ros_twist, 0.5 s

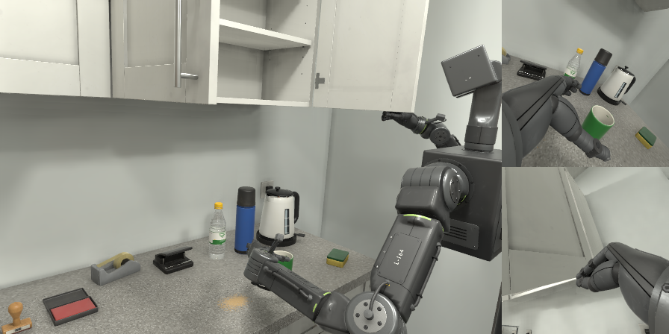R 403 -200 583, 35 93 -8, 72 -22 66, 0, tips 12 34 105, 17 42 105, 3 42 105, -10 42 103, -24 44 92. L 459 282 164, 12 -93 -36, -99 -10 -7, 81, tips 13 18 98, 17 -100 98, 3 -101 98, -10 -101 95, -23 -96 80. Camera -218 990 599, 73 -65 -18, -66 -75 5

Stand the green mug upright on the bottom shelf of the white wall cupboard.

right_twist: {linear: {x: 0.013, y: 0.037, z: 0.064}, angular: {x: 0.29, y: -0.27, z: 0.16}}
right_gripper: {position: 0.001}
right_thumb: {thumb_x: -0.002, thumb_y: -0.012, thumb_z: 0.005}
right_index: {index_x: 0.002, index_y: 0.009, index_z: 0.004}
right_middle: {middle_x: 0.000, middle_y: 0.001, middle_z: 0.002}
right_ring: {ring_x: 0.000, ring_y: 0.000, ring_z: 0.000}
right_little: {little_x: 0.000, little_y: 0.000, little_z: 0.000}
left_twist: {linear: {x: 0.069, y: -0.052, z: -0.113}, angular: {x: -0.33, y: 0.05, z: 0.07}}
left_gripper: {position: 0.081}
left_thumb: {thumb_x: 0.000, thumb_y: -0.003, thumb_z: 0.001}
left_index: {index_x: 0.002, index_y: 0.002, index_z: 0.001}
left_middle: {middle_x: 0.000, middle_y: 0.003, middle_z: 0.002}
left_ring: {ring_x: 0.000, ring_y: 0.003, ring_z: 0.003}
left_little: {little_x: 0.000, little_y: 0.000, little_z: 0.000}
